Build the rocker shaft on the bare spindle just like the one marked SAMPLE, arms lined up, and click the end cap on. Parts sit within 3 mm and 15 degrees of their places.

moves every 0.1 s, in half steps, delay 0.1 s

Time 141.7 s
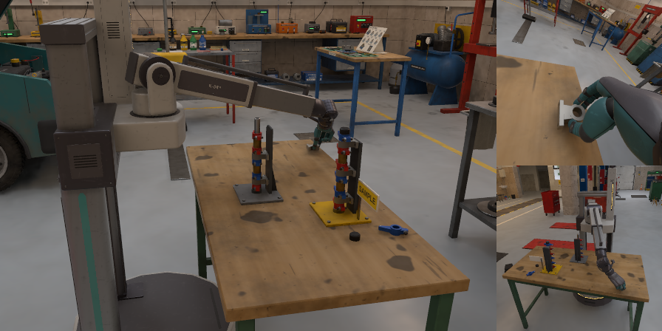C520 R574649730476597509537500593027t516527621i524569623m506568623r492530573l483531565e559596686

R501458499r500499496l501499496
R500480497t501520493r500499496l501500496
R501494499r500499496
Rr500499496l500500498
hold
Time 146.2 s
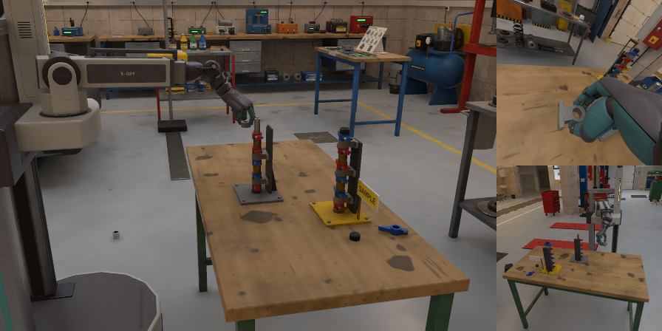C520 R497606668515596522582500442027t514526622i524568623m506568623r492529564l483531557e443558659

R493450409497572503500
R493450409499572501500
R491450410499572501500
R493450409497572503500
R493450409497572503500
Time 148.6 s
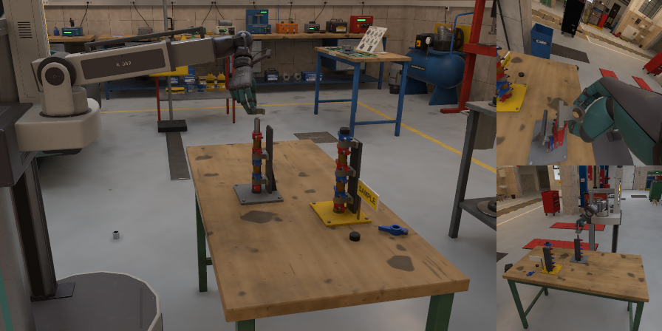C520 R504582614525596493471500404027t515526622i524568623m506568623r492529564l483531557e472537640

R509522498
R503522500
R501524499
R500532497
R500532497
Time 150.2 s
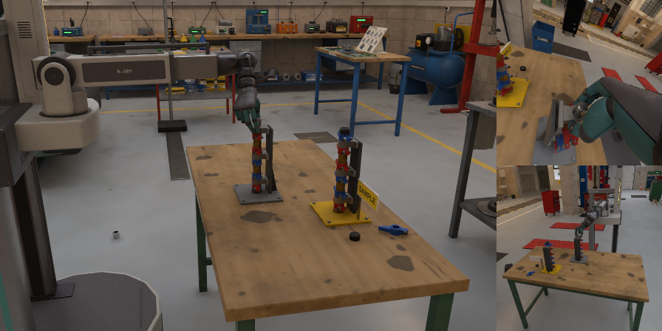C520 R507597613526596492471500404027t515525622i523567623m506567623r492529564l483531557e474550640

R501506499t500499500r499500500l499500500
Ri500501500m500501500r500500499l501500500
Ri500501500m500501500r501500500l501500500
Rt500498500i500503500m500503500
Rt500496500i500503500m500504500
Rm500503500
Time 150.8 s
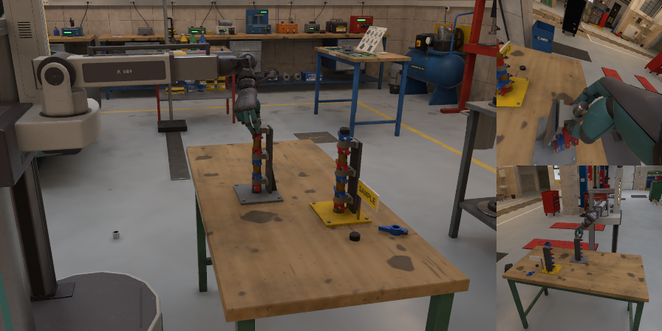C520 R507598613526596492471500404034t515522622i524570623m507570623r492529564l482531556e474551640

Rt500499500i500502500m500503500r499500503l500500505
R501498499t500501500i500502500r499501506
R501484499l500501509
R500468500i500501500r500502508l500501505
R494462503t500501500r500501507l501500506
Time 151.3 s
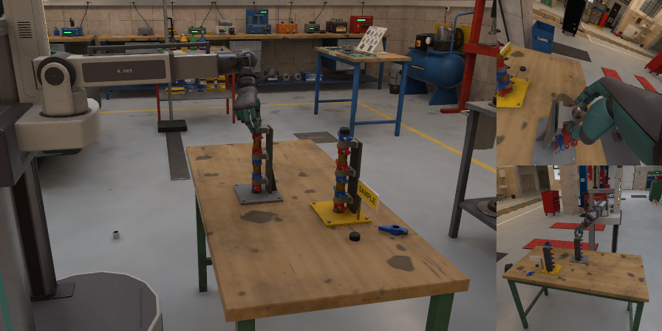C520 R507596613526596492471500404038t515520622i524573623m507574623r492530571l482531563e474550640

R484464506l501500505
R463468515r500501503l500501505
R445474520500498500500l500501502
R447478513500494500500l500501502
R465486497500486503500
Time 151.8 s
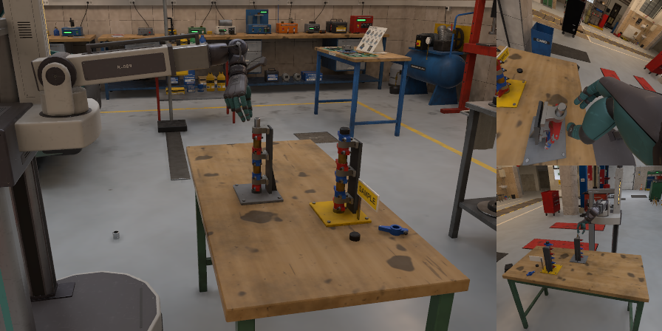C520 R498587617527596493472500404038t515521622i524574623m507574623r492531578l482531569e466542642

R490496471500472503500
R509506445500460503500l500501501
R519514429500446503500
R523520422500436506500
R523526425498430504500
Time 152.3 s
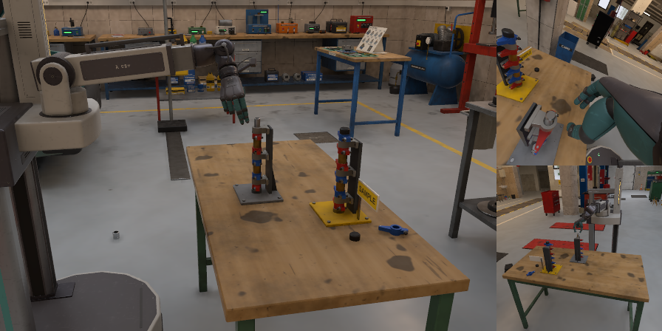C520 R497588605524597502507500400038t515521622i524574623m507574623r492532578l482532570e456542631

R523530430498430504500
R519536441496430504500
R519540450496430504500
R517544457496430504500
R516544464494432503500
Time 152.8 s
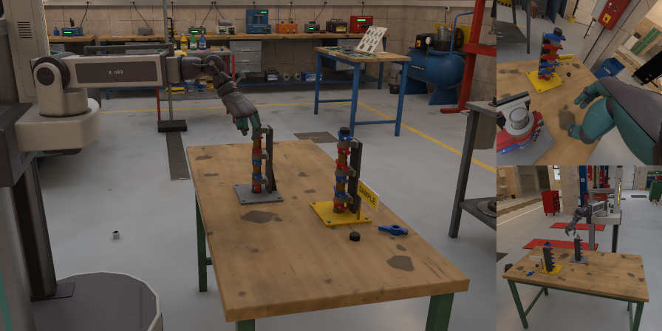C520 R501597590513598512566501425038t515521622i524574623m507574623r492532578l482532570e449548607

R515548472493432501500
R514546479493436501500
R512538486496448501500
R510530491497462500500
R507518496497478500500
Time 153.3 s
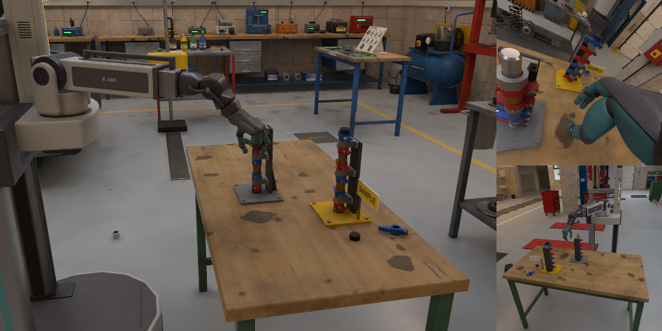C520 R504608584503599511596500471038t515521622i524574623m507574623r492532578l482532570e450557590

hold
hold
hold
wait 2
B503497500
B509492500
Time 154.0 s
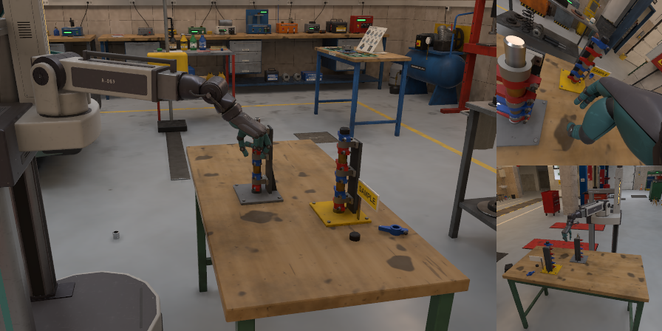C520 R504610584503599511597500477038t515521622i524574623m507574623r492532578l482532570e451559588

B517487500
B524481500
B530476500
B536471501
B541467501
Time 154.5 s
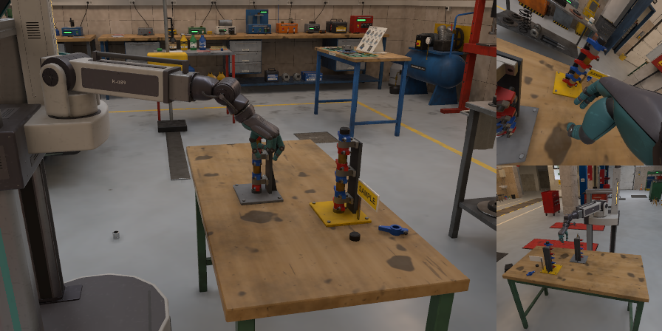C520 R516610578503599510597500477038t515521622i524574623m507574623r492532578l482532570e463559582

B546462500
B550460500
B552458501
B554457501
B555455500
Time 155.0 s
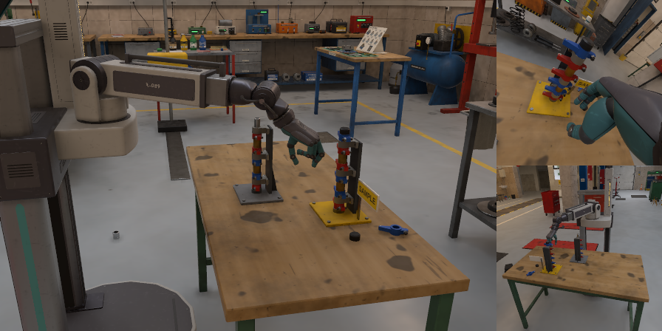C520 R544610564503599511597500477038t515521622i524574623m507574623r492532578l482532570e491559568

B556455500
B554456501
B553458501
B549460500
B545464500
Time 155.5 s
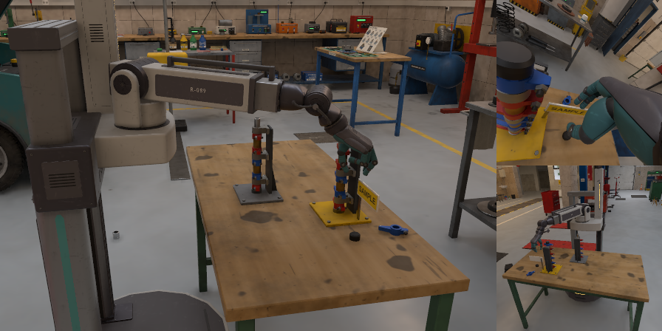C520 R578610548503599511597500477038t515521622i524574623m507574623r492532578l482532570e525559551

B541468501
B536471501
B529476500
B523482500
B517487500
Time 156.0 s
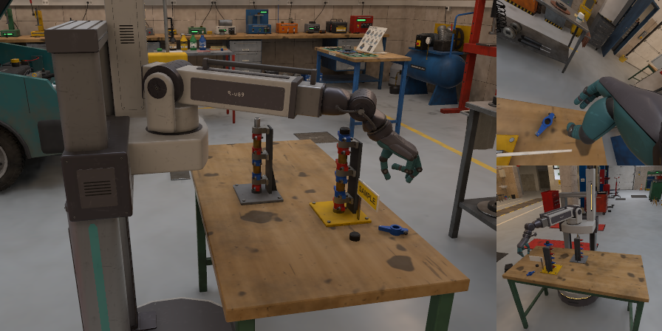C520 R602610536502599511597500478038t515521622i524574623m507574623r492532578l482532570e548559540

B509492500
hold
hold
hold
hold
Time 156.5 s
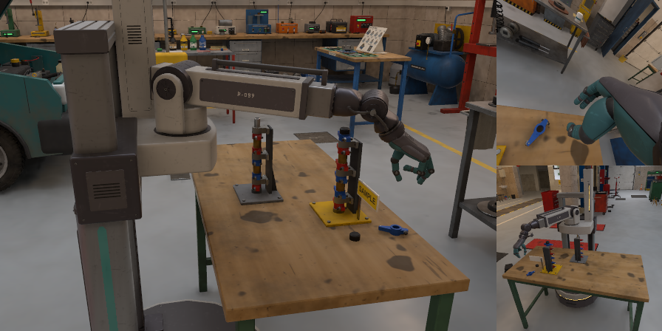C520 R607610533503599511597500478038t515521622i524574623m507574623r492532578l482532570e554559537

hold
R503512500500486500500
R506524500497470500500
R510536502496452501500
R511546503496438501500
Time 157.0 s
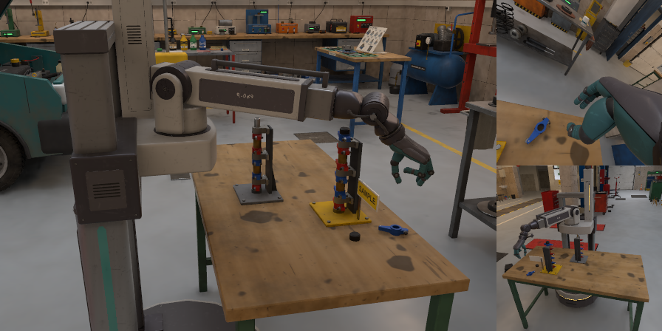C520 R607612533501599510599500488038t515521622i524574623m507574623r492532578l482532570e555561535

R513550505496430498500
R515552508497426497500
R518552511499426499500
R519550515500426500500
R521548516501424501500
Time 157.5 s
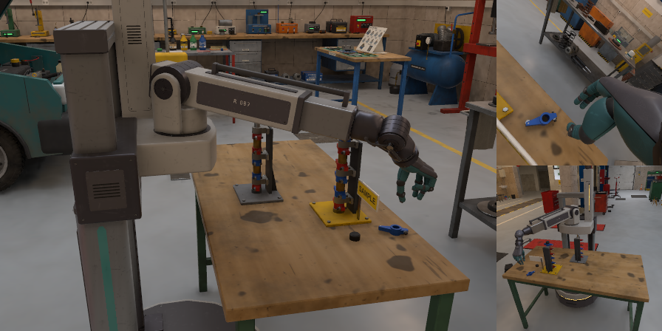C520 R610625535497600505587500549038t515521622i524574623m507574623r492532578l482532570e566571524

R522544518503426503500
R523540519503426503500
R525538521504426504500
R526534522503426506500
R526528520501432507500
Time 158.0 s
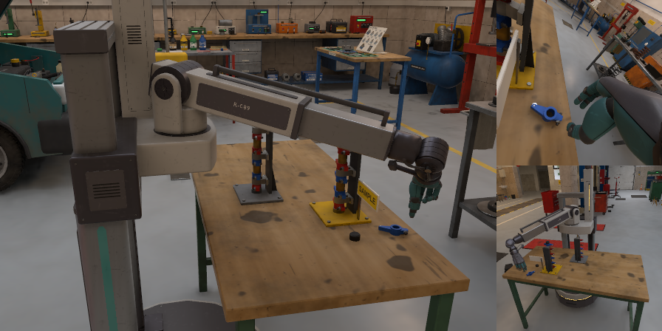C520 R615637540492600503536500593038t515521622i524574623m507574623r492532578l482532570e590582518

R522522518500444508500
R516516512500458506500
R510506507500478503500
hold
hold
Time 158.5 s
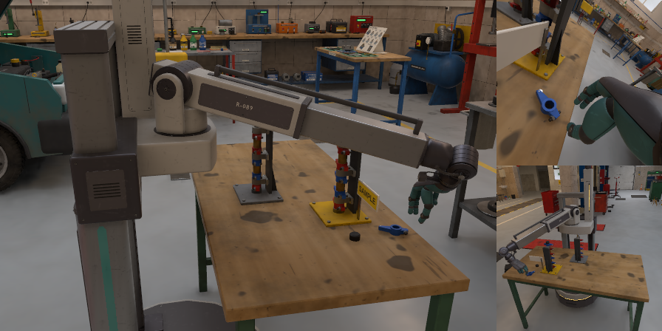C520 R620642543487599499492500600038t515521622i524574623m507574623r492532578l482532570e609587522

hold
R483506499t500497500i500504500m500503500
R462512500t500496500m500504500
R446514501500502500500
R443518500500504500500
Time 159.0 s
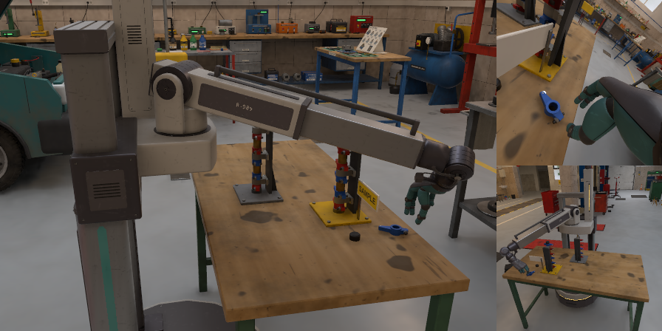C520 R616643543487599499492500600043t515519622i524577623m507576623r492532578l482532570e605588522

R456526500i500501500
R470534500500502503500
R487536501
R497530500
R500516500
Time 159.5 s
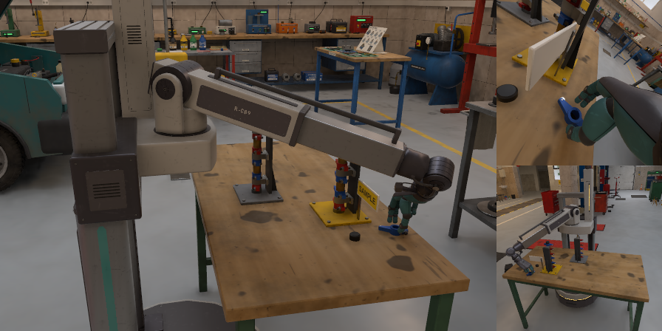C520 R606651544486599499494500600046t515517622i524578623m507578623r492532578l482532570e595594523

R500506500
hold
hold
Rt500504500i500496500m499497500
Rt500507500i500493500m499493500
Rt500510500i500490500m500490500
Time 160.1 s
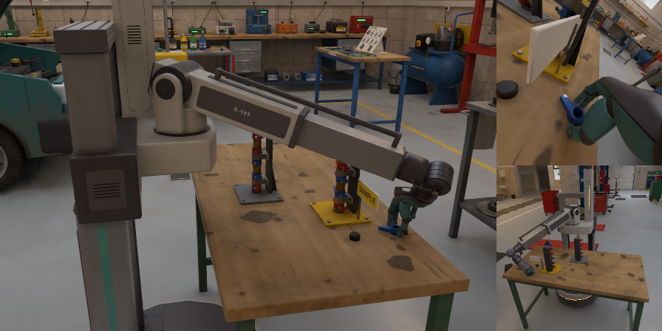C520 R606653543486599499494500600042t515519622i524576623m506576623r492532578l482532570e595596522

Rt500511500i500490500m500489500
Rt500509500i500495500m500495500
Rt500500499i500498500m500499500
Rt501508497i499495499m500496498r500499498l500500499
Rt502516494i499491498m500492497r500499496l501499496
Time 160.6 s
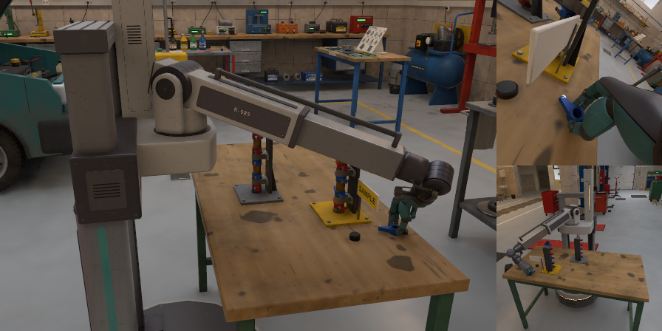C520 R606653543486599499494500600027t515526622i524568623m506568623r492532578l482532570e595596523

Rt502521492i498489497m500490496
Rt502520493r500499496l502499496
R501488501t502520493i498488497m499489496r500499496l502500496
R501464501r500499496l501500496
R500440508500502497500r500499496l501499496
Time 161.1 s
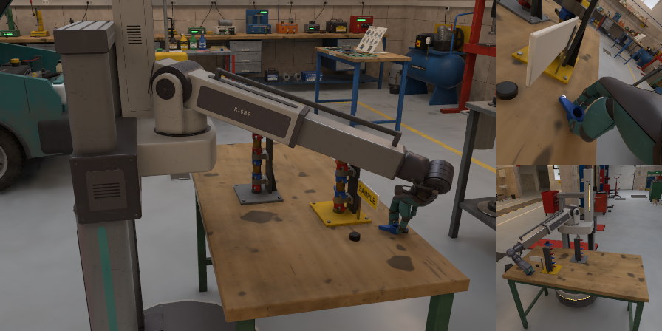C520 R606651544486599499494500600024t515528621i524567623m506567623r492530573l484531564e595596523

R496426522500506492500t503520493r500499496l500499496
R491418544500512489500r500499496l500500496
R484412566499518484500r500499496
R480412581499522484500r500500496l500501498
R475416591500522489500
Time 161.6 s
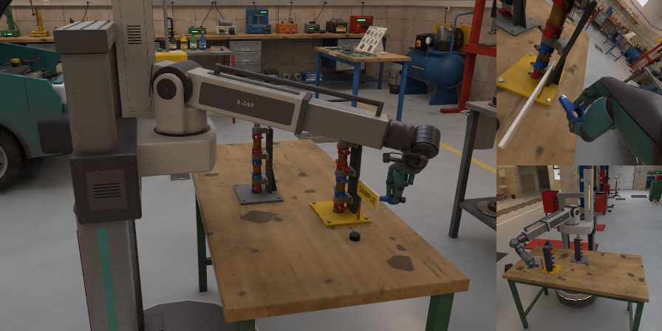C520 R604630555496600499505501600024t515528622i524567623m506566623r492528567l483531558e587578530

R475422594502522493500r500500497
R473424598501524499500
R473428598501524501500
R473432601503526503500
R473436604504526504500
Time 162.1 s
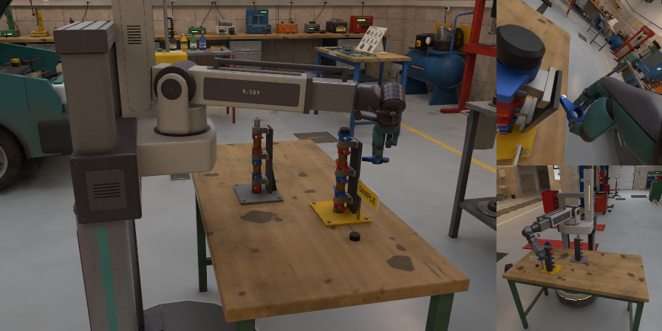C520 R597609581499600499526501596024t515528622i524567623m506566623r492528565l483531557e570559552

R474440605504526507500
R476444607504528507500
R477446611505530506500
R478450612505532506500
R481454612507534507500
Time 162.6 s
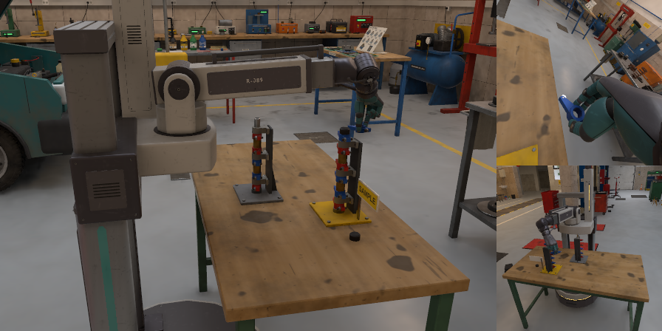C520 R590593610494600503551501586024t515528622i524567623m506566623r492528565l483531557e558546576

R482458614507536507500
R485462617505536506500
R488466617506536503500
R491470614504536502500
R493474602504534502500
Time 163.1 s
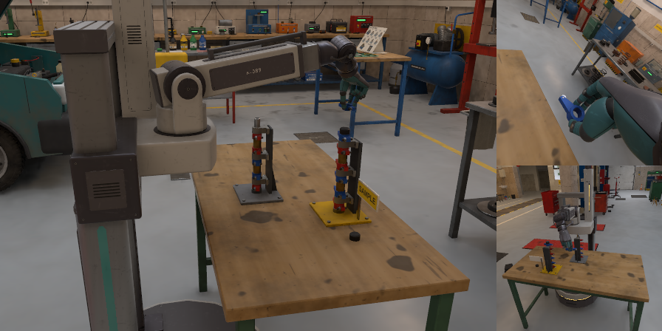C520 R585583641492599509576501565024t515528622i524567623m506566623r492528565l483531557e549538603

R497482579504528502500
R499490550503518500500
R501494521
R501498501
hold
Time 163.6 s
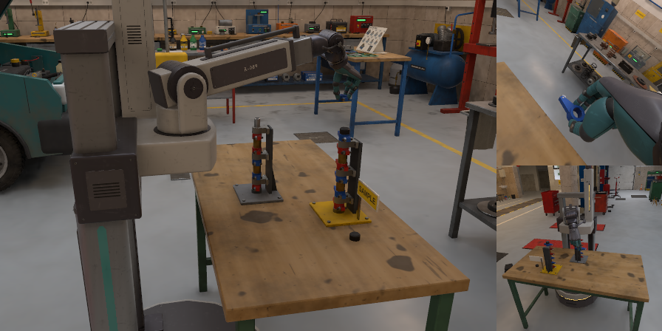C520 R585580656493599512586500551024t515528622i524567623m506566623r492528565l483531557e545534620

hold
hold
hold
R504500496
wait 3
B498499500
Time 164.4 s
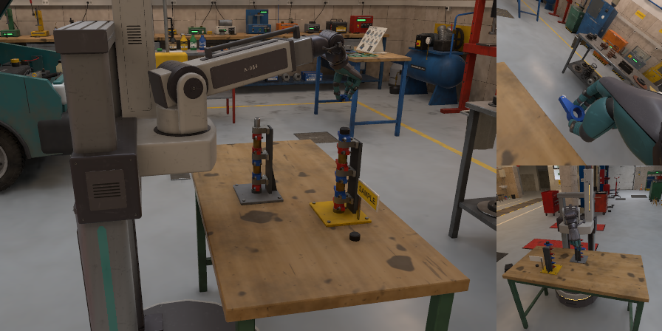C520 R585580656493599512586500551024t515528622i524567623m506566623r492528565l483531557e545534620

B492496500
Rt501520493r499501498 B482491500
B472487500
B464483501
B456479501
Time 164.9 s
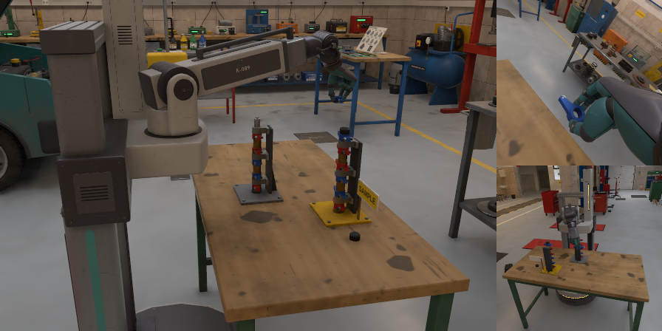C520 R577580650493599512586500551024t514528621i524567623m506567623r492529564l483531556e539534615

B449476501
B444473501
B440471501
B438471500
B439471500
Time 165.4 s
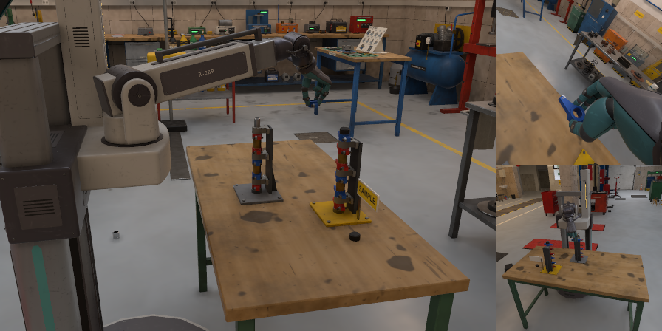C520 R551580631493599512586500551024t514528621i524567623m506567623r492529564l483531556e515534596

B440471501
Rt503520493m500489496r500500499 B442472501
B446475501
B453478501
B460481501
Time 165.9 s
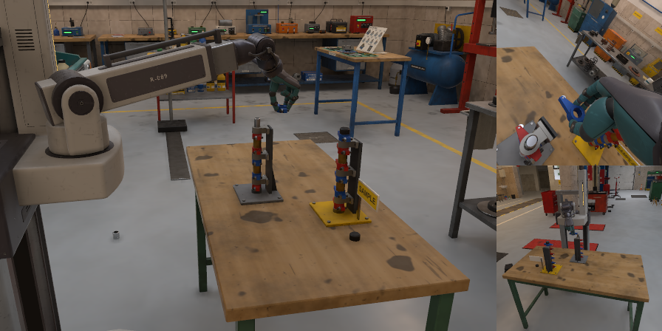C520 R524579610493599512586500551024t514528622i524567623m506566623r492529564l483531556e488534576

B469485500
B478490500
B487494500
hold
R503500500
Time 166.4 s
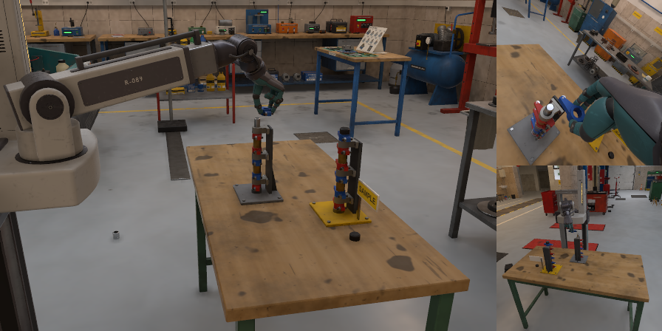C520 R513580602493599512586500551024t514528622i524567623m506566623r492529564l483531556e475535566

hold
hold
hold
hold
hold
R491502517499506499500
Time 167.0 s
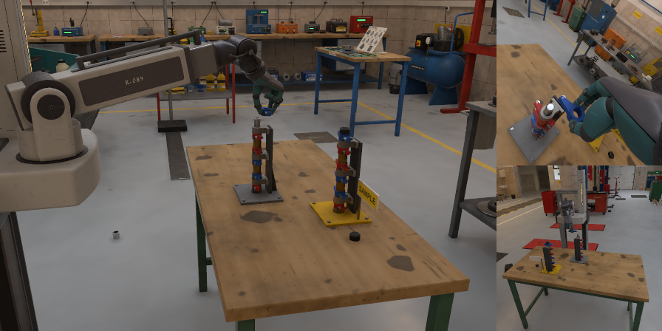C520 R513580602493599512586500551024t514528622i524567623m506566623r492529564l483531556e474534565

R479504536496512498500
R473508547496514498500t504520494
R474512546497512500500
R483518529499508499500
R492524515
